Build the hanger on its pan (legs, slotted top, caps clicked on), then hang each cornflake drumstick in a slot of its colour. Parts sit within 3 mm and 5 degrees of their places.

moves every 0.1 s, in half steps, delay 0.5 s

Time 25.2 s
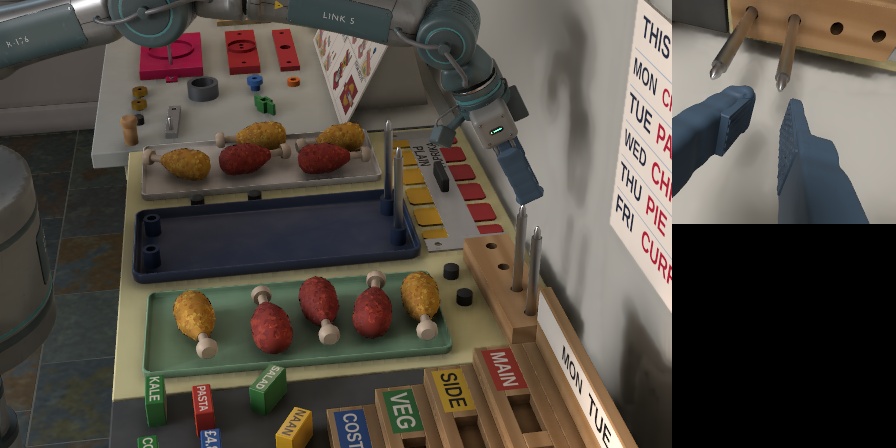C531 R561682570545589502496500600025e438616586

hold
hold
R496496500
R496496500498500500475
R496498500
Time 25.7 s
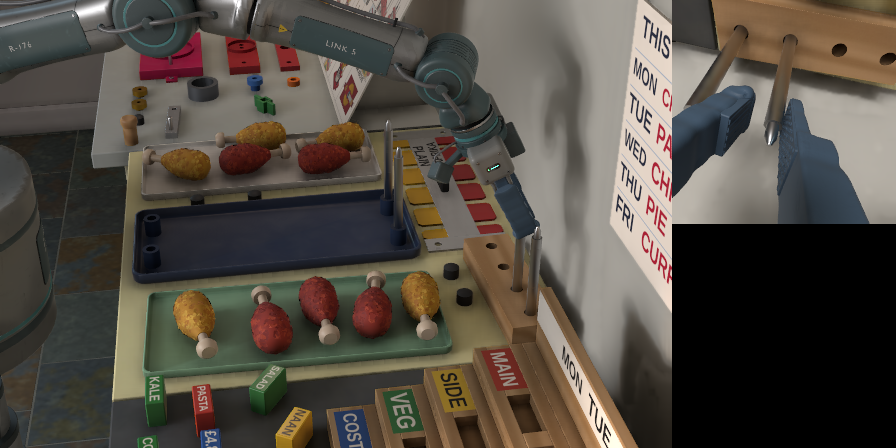C531 R561696570545589502495500600025e439620586

hold
hold
hold
hold
hold
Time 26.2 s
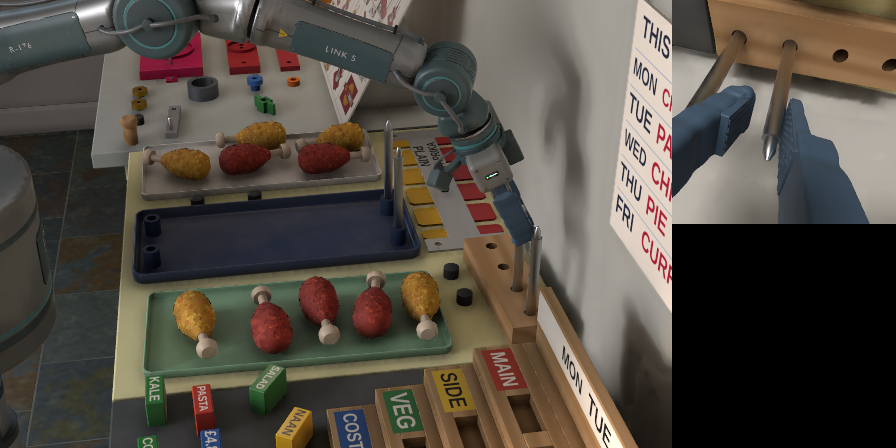C531 R561697570545589501496501600023e440620586

hold
R494496502
R492496502
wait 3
R496484502
R496468502
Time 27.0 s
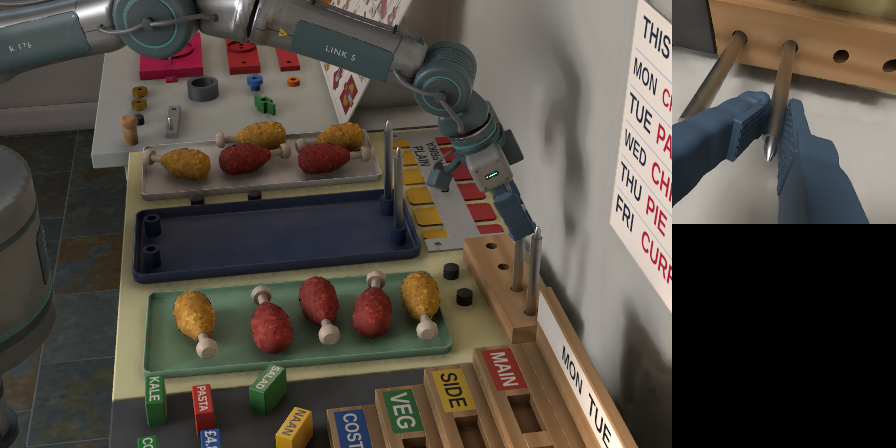C531 R561697570545589501496501600013e439620586

R494444502
R486434505502502502500
R461440516504512508500
R433456529505524514500
R402470541506536518500
R384482545505542522500
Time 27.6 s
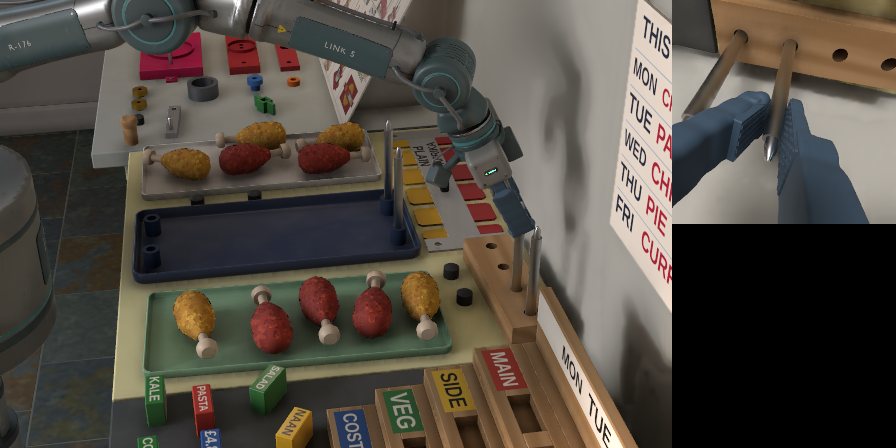C531 R561695570545589501496501600013e439618586

R372492542505546522500
R371496536502546520500
R369498529498546515500
R368500524496544512500
R365502519493544510500
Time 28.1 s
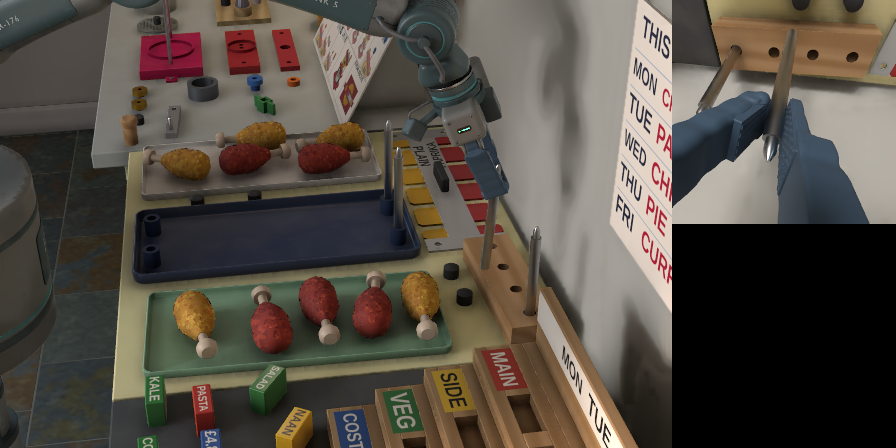C531 R549683575538593498511498599013e432601590

R366502515492544507500
R366502514492544505500
R367502514492544503500
R366500515490544501500
R367500516490544499500
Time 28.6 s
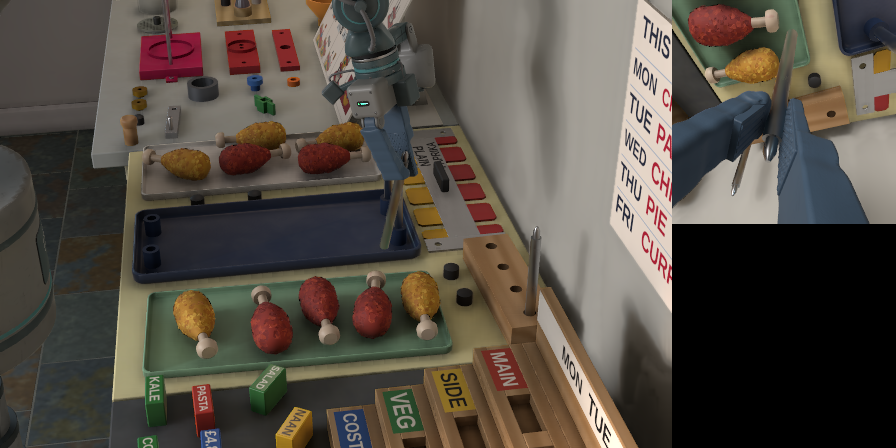C531 R517683584522597487549500587013e417579598

R367498519490546500500
R369498522491548499500
R369496524490548497500
R369494527489550495500
R370494531490550494500
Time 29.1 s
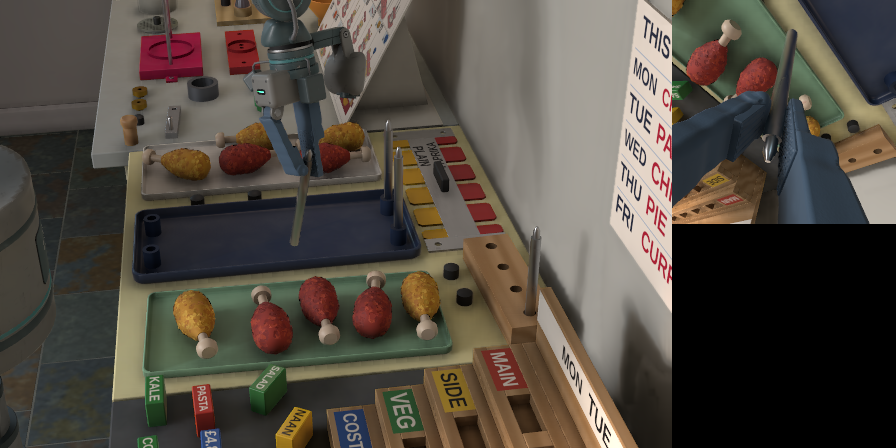C531 R484684587513596474578506562013e399565603

R374498532490550491500
R385510529489546492500
R403520523491538493500
R438528516494524496500
R468526508498512498500
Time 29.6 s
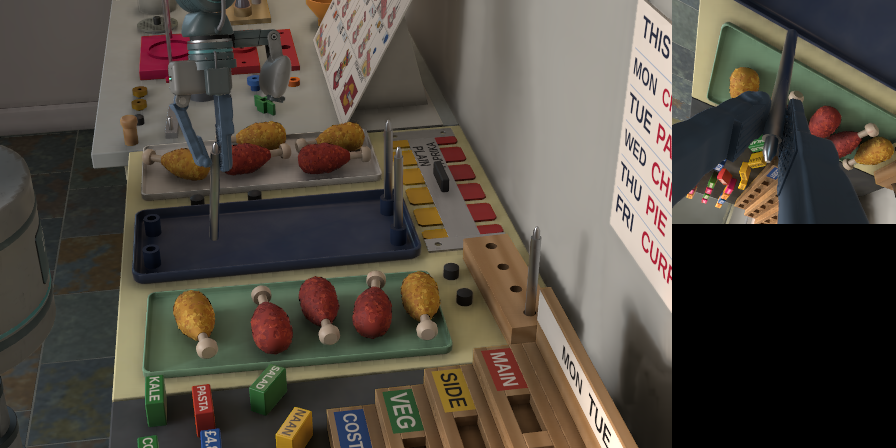C531 R451684593504593463597506525013e383556608

R488518501
hold
hold
hold
hold
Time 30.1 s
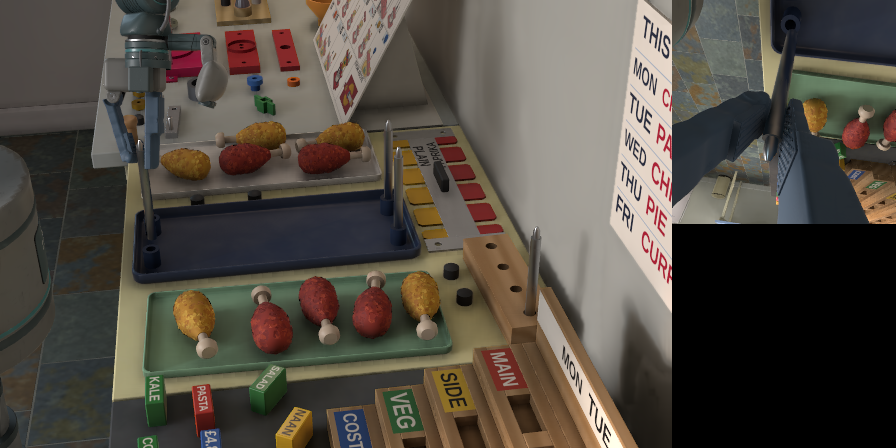C531 R426687599497589455600499491013e374553612

hold
R500498500
hold
R500498500
hold
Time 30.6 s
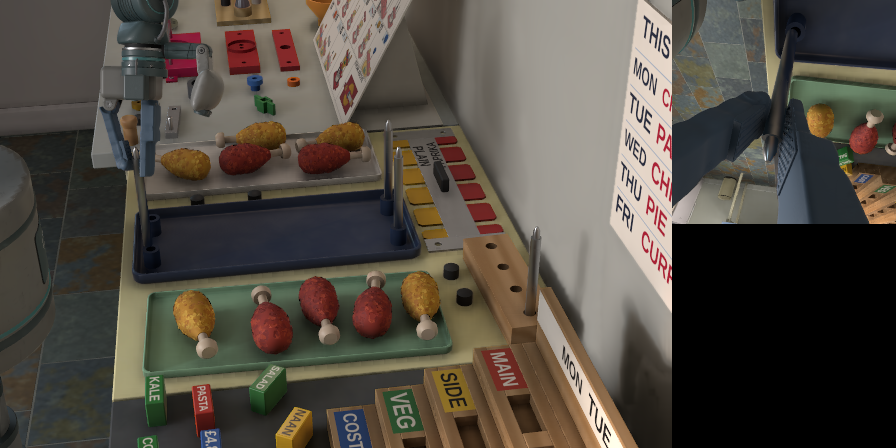C531 R424690600496589455599499489013e376554613

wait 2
R500504502
R502512504
R502522504
R500528504
R498534504
R496530502
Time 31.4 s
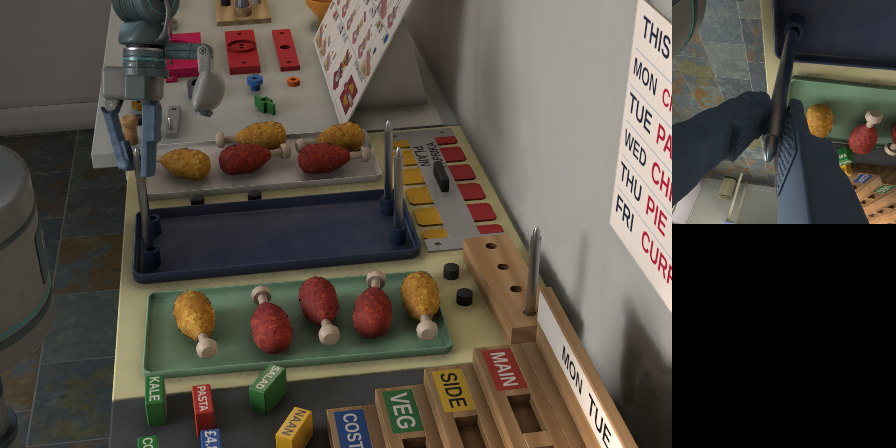C531 R425690600496589455599499489013e376554613

R496518502504502500500
hold
hold
R496500502504500500510
R496500502504500500509
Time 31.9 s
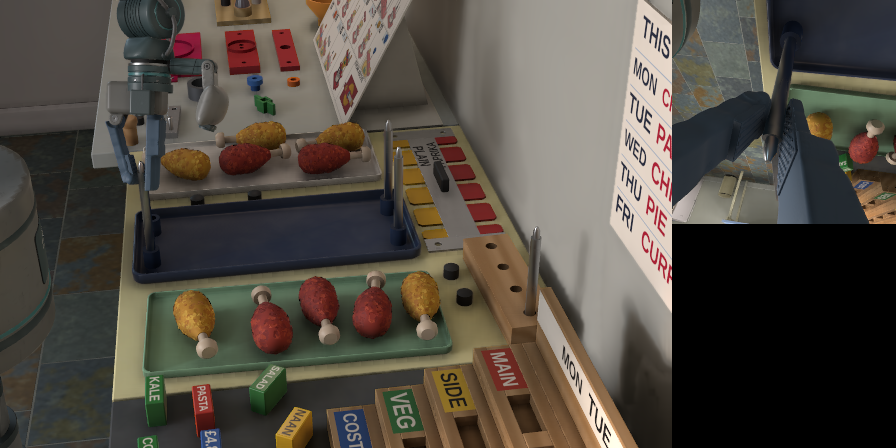C531 R425697600495589454599499489013e383557615

hold
R498498500
hold
hold
hold
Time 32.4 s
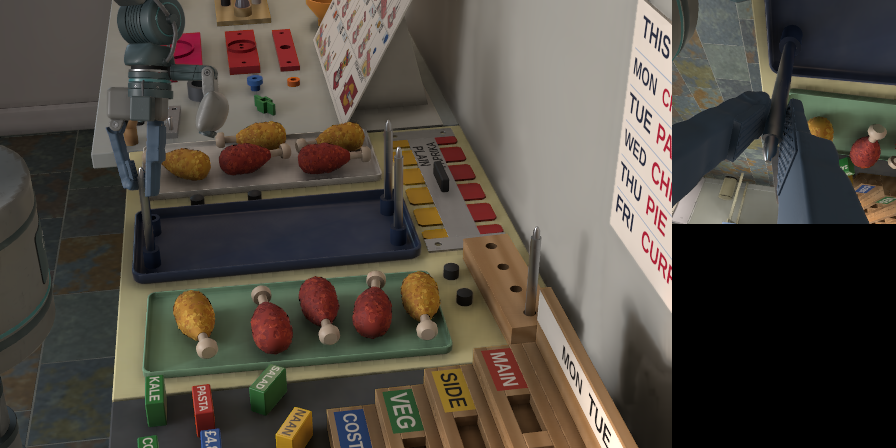C531 R425698600495589455599499488014e385558616

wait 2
R500484500
R502466500500500500503
R500438498500500500503
R504418498500500498503
R523418491502498496500
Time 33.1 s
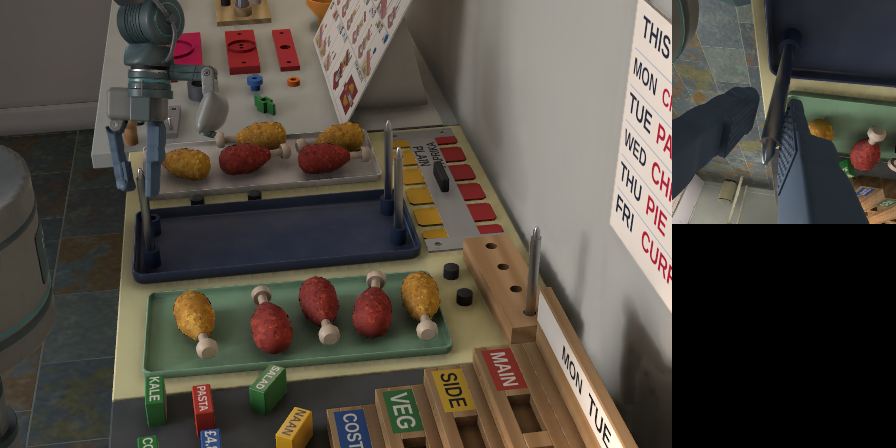C531 R425699600495590456599500488022e385557616

R550434484503496496500
R589458473505494493500
R617478467507492489500
R628492460507488487500
R629498459507482487500
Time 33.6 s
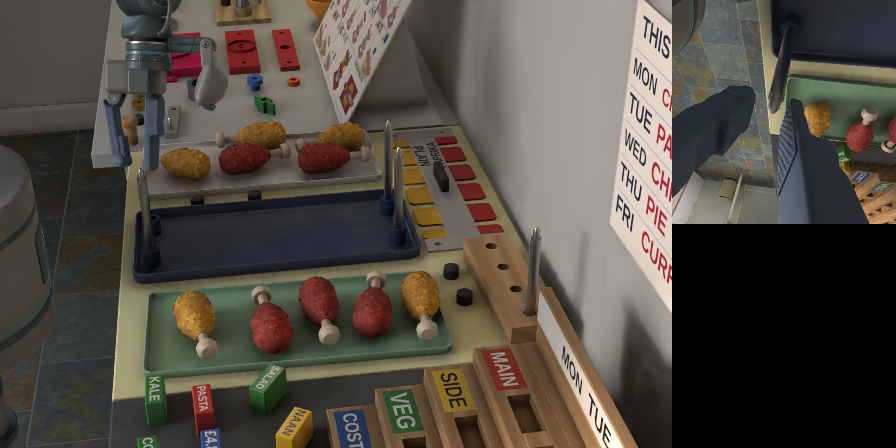C531 R426685600496590456599499488025e375553612

R627500459507476491500
R628500460506470494500
R629502460502464496500
R627502460500458498500
R628500460500454500500
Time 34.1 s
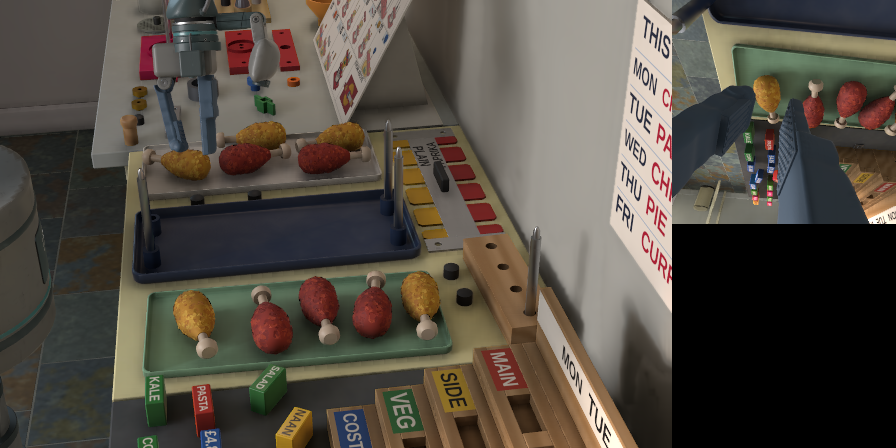C531 R456678591507592462600491497025e380555607

R627500459498450500500
R627500457496448499500
R628500459494448498500
R628500459493450497500
R627502459491450495500
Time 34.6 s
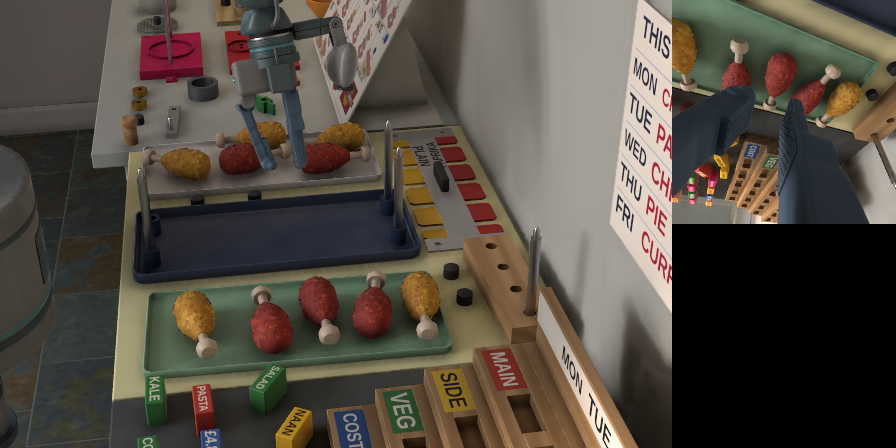C531 R485678582518593469596490525025e395562603

R626504457489450492500
R627504456488452490500
R628506457487454487500
R627506456486456486500
R616506461486460483500
